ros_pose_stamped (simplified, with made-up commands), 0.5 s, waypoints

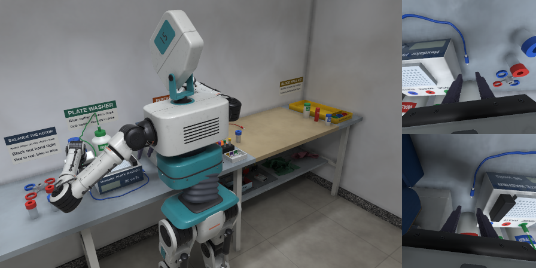R 447 56 108, 54 6 -84, 5 99 10, 47. L 459 386 101, 54 -7 -84, 1 100 -8, 40. Base. Camera -916 566 857, 76 -50 -41, -57 -82 -4
right_pose: {position: {x: 0.4470, y: 0.0564, z: 0.1076}, orientation: {x: 0.039, y: 0.959, z: 0.042, w: 0.279}}
right_gripper: {position: 0.0470}
left_pose: {position: {x: 0.4591, y: 0.3861, z: 0.1011}, orientation: {x: -0.005, y: 0.959, z: -0.040, w: 0.281}}
left_gripper: {position: 0.0400}
base: {forward: 0.0000, left: 0.0000, turn_left: 0.000}

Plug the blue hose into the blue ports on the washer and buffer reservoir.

right_pose: {position: {x: 0.4470, y: 0.0589, z: 0.0462}, orientation: {x: 0.040, y: 0.957, z: 0.047, w: 0.283}}
left_pose: {position: {x: 0.4611, y: 0.3870, z: 0.0442}, orientation: {x: 0.001, y: 0.958, z: -0.045, w: 0.284}}
base: {forward: 0.0002, left: 0.0001, turn_left: 0.000}
